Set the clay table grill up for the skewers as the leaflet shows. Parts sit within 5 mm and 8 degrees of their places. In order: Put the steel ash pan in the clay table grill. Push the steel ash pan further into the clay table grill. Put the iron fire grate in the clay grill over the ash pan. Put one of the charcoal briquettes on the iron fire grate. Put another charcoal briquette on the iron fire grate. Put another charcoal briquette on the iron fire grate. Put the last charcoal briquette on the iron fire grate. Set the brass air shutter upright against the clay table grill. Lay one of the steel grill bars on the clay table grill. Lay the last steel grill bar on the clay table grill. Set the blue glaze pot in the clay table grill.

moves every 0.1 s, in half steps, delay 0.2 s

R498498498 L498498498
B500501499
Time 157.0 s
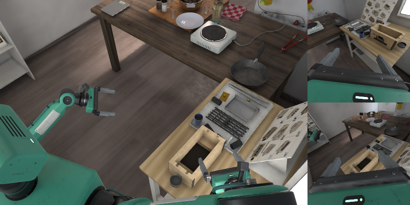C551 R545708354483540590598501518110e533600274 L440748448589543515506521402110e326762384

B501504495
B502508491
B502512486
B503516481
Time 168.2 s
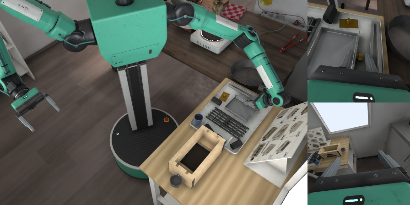C551 R384708397569540440434501425110e344600467 L621809493448568551570499572038e609726535

L498498502
hold
hold
L498496502
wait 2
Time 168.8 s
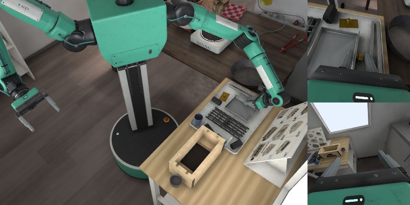C551 R384708397569540440434501425110e344600467 L621809493448568551570499572038e609726535

hold
L500498502500500500462
hold
hold
hold
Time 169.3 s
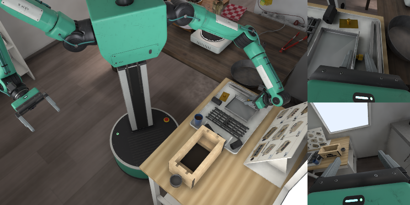C551 R384708397569540440434501425110e344600467 L621809493448568551570499572026e610726536

L498488500
L498472500
L484454502
L460442503
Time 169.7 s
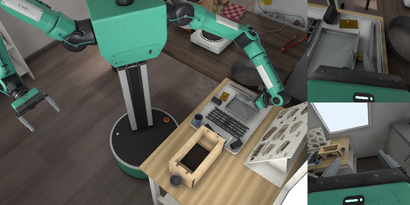C551 R384708397569540440434501425110e344600467 L621807493448568552570499572026e610725536

L432440499500494502500
L410444492502486502500
L396454484504476502500
L390462480504468502500
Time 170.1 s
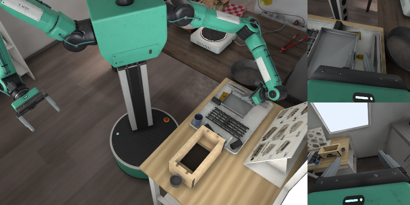C551 R384708397569540440434501425110e344600467 L608796492446568550567498575026e613717545

L388470476506462504500
L387476474506462504500
L387480472504462502500
L387482470504462502500
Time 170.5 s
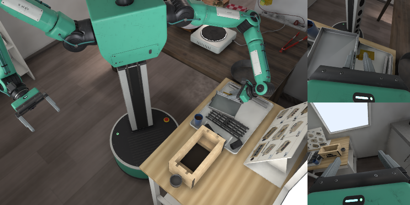C551 R384708397569540440434501425110e344600467 L585790488435566538547495588026e613713550

L389484468504462502500e496498510
L389488466506462502500e494508508
L389492464506462502500e490518508
L389494462504462502500
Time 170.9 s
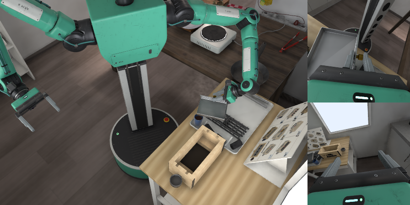C551 R384708397569540440434501425110e343600467 L562787482427565522522491597026e612712553

L389494460504462502500
L391496460504462502500
L391498458504462502500
L395500456504462502500
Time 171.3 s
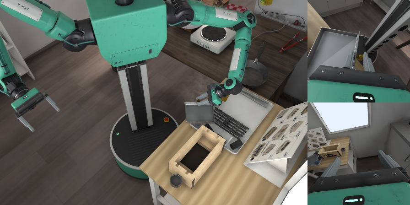C551 R384708397569540440434501425110e343600467 L539787474423564505495487599026e609719554

L395502454504462502500
L397504452504462502500
L399506448504462502500
L403510444504462500500
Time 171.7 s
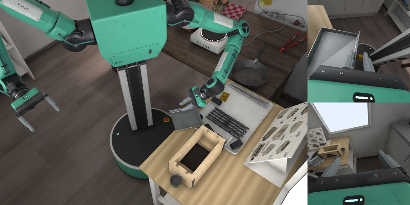C551 R384708397569540440434501425110e343600467 L517788465424564487469483594026e602733552

L405512438504462500500
L415516432504464500500
L434524423504462502500
L464530417504462500500e388582484
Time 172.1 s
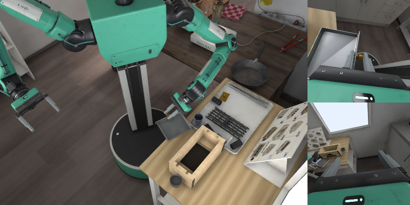C551 R384708397569540440434501425110e343600467 L497791452430565470446479581026e585753548

L496530424504466500500e386568500
L525524443504470500500e402548512
L531516467502478500500e440526513
L520508488e472512509
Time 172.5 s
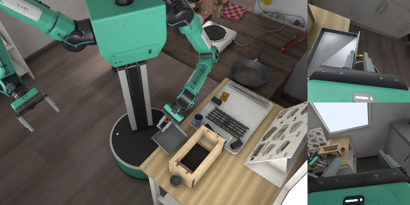C551 R383708397569540440434501425110e343600467 L494797437439566456428476565026e563766547

hold
hold
hold
hold
hold
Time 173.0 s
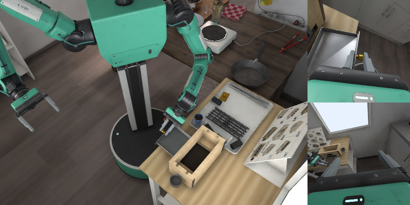C551 R383708397569540440434501425110e343600467 L497798435441566454425476561026e560768548

L504498504
hold
L502498502
hold
hold
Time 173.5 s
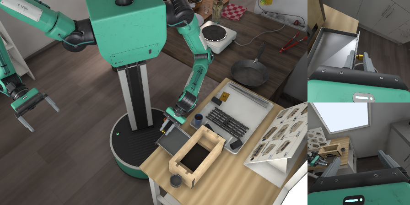C551 R383708397569540440434501425110e343600467 L497798435441566454425476561026e560768548

L508498494498498498500e492504496
L514496488500498496500e484508492
L516496488e480508492
L514496490e482508494
L508496494498500498500
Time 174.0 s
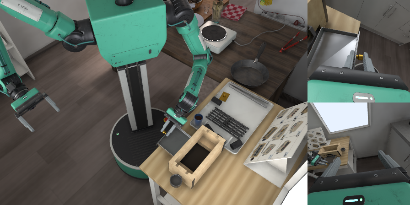C551 R383708397569540440434501425110e343600467 L499798433442567453424477560026e557769547

L502498494496498496500
L504508492492500490500
L508518490486500484500
L508514494
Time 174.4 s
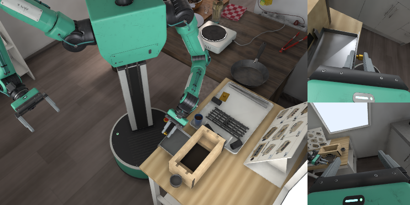C551 R383708397569540440434501425110e343600467 L500798431445568452423480561026e555770546

hold
L502498502498500498500
hold
hold
L514510496492502492500
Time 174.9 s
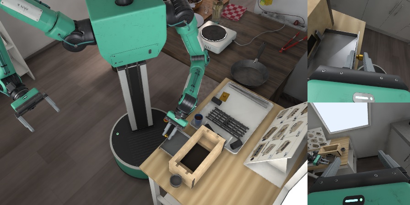C551 R383708397569540440434501425110e343600467 L501801430448568449422487561026e555770547

L528520487488504484500
L542520479488506484500
L547514473490506488500
L546508475494504492500
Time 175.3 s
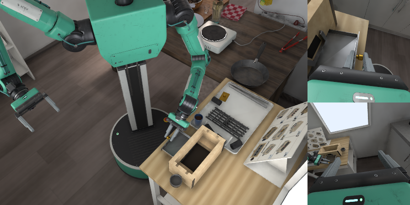C551 R383708397569540440434501425110e343600467 L505804427452569445423497564026e557769546

L534502481496504496500
L520500490
L512498496
L506498500
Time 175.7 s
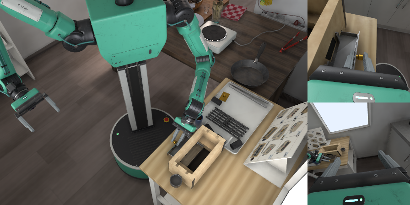C551 R383708397569540440434501425110e343600467 L512805422452569445425502566026e562768542

hold
hold
L500498502500500500532
hold
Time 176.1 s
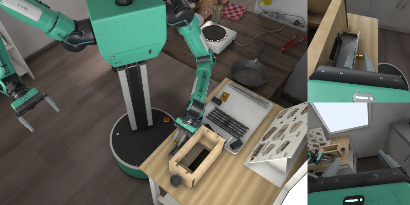C551 R383708397569540440434501425110e343600467 L513805422453569445425502566026e562768542

hold
hold
L502492502
L502482502
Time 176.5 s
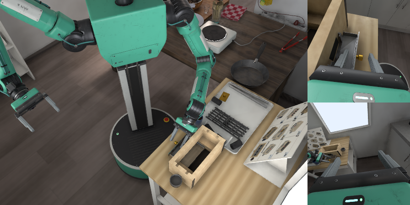C551 R383708397569540440434501425110e343600467 L513805422453569445425502566058e562768542

L496476506e508496500
L488476512
L474484525
L455492541500502502500
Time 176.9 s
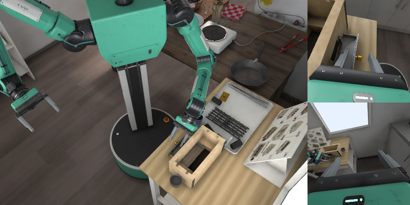C551 R383708397569540440434501425110e343600467 L512801422453569445425502566058e563768542

L449506547
L461522539502500502500
L476534522
L490538510
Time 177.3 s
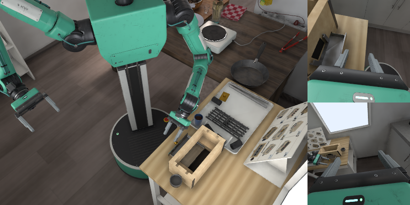C551 R383708397569540440434501425110e343600467 L503803431452569446426501567058e558768549

L504530500
L514512492
L520494486e520498484
L524484484
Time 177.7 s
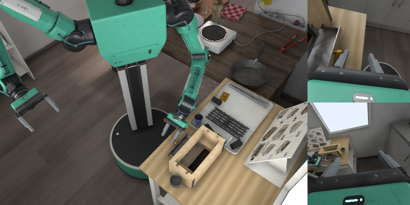C551 R383708397569540440434501425110e343600466 L503809431451569446426500567058e557769549

L528482479
L535486473
L535490473
L528494479
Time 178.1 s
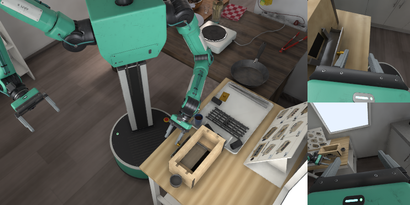C551 R383708397569540440434501425110e343600467 L508806426451569446426500567058e561768545

L516494488
L510496494
L506498498
hold
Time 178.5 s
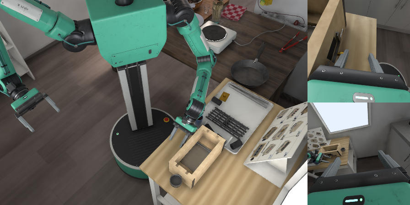C551 R383708397569540440434501425110e343600467 L512805422451569446426500567058e563768542

hold
hold
L492490510498500500465
L480478522
L473462541500500500500
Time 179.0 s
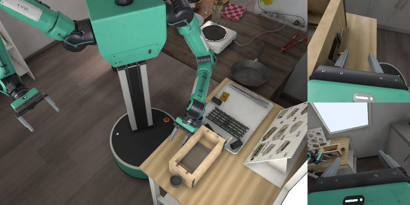C551 R383708397569540440434501425110e343600467 L512805422451569446426500567057e563768542

L479450552502500498500e505490536
L513450562
L553458563502502500500
L583470556
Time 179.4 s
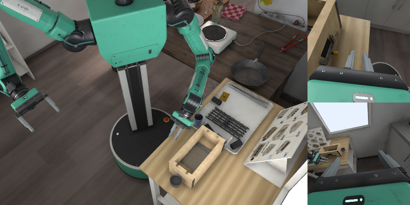C551 R383708397569540440434501425110e343600467 L508796431452569446426500567022e565765550

L595478548500502500500
L601484542500502498500e581424544
L601490538502502498500e577420536
L603494534e569420531
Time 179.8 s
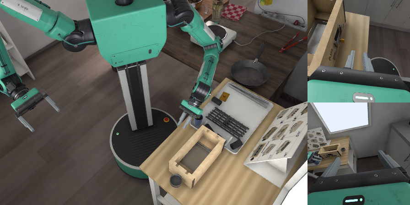C551 R384708397569540440434501425110e343600467 L526791442452570447426500568022e581751561

L603498532
L603500530502500498500
L605502528502502498500
L605504526
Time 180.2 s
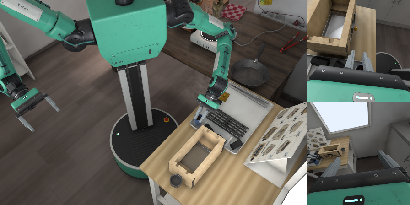C551 R384708397569540440434501425110e343600467 L548790448452571448427500568022e594735567

L602508524
L598510524502500498500
L592514522
L572520517502502498500
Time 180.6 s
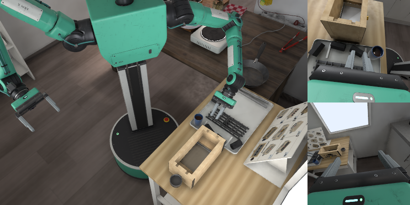C551 R384708397569540440434501425110e343600467 L570791453452571449428500569022e599725570

L550522513
L526514507
hold
hold
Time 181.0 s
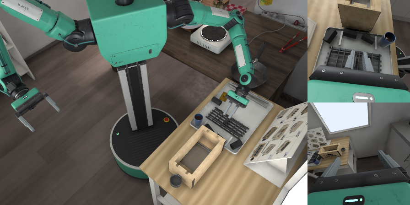C551 R384708397569540440434501425110e343600467 L584795456452572451428499570022e599725570

hold
hold
hold
hold
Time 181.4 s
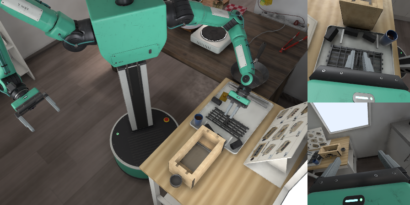C551 R384708397569540440434501425110e343600467 L584795456452573451428500570022e599725570

L498498500
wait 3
L500516502
L502534502
L502538502
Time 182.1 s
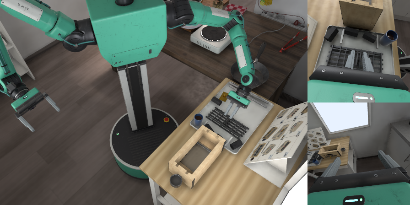C551 R384708397569540440434501425110e343600467 L584795456452573451428500570022e599726570

L500532502
L498526502
L498520504
L500512502
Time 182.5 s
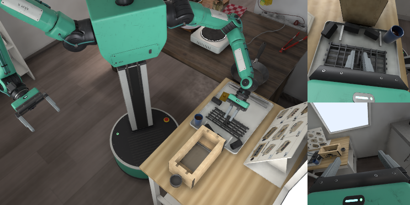C551 R384708397569540440434501425110e343600467 L585803456452573451428500570022e596731568

L500508502
L500504502
hold
hold
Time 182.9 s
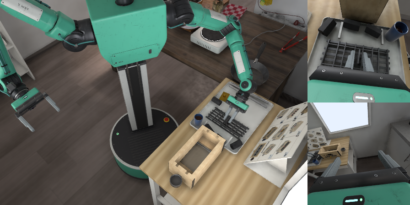C551 R384708397569540440434501425110e343600467 L585806456452573451428500570022e596732568

hold
L498498500498500500478
hold
L500498502500500500500
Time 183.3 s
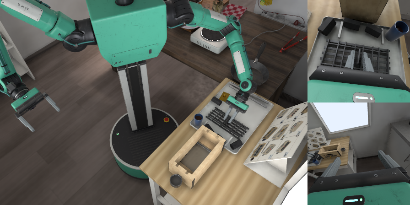C551 R384708397569540440434501425110e343600467 L585806456452572451428500570010e595732568

L500498502
L500490502
L500472502
L494450504500506498500
